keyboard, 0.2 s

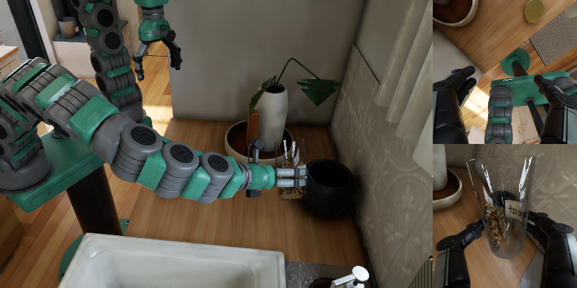R 182 544 572, 81 38 44, 59 -49 -64, 62, tips 0 -39 145, 12 40 146, -12 39 146. L -164 408 869, 0 100 0, -74 0 -67, 100, tips 0 59 145, 12 -58 147, -12 -58 147. Camera 1600, 0 62 79, 100 -1 0

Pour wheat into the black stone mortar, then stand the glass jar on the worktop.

R> a35 f3 w23 i6 q4 j2 x15
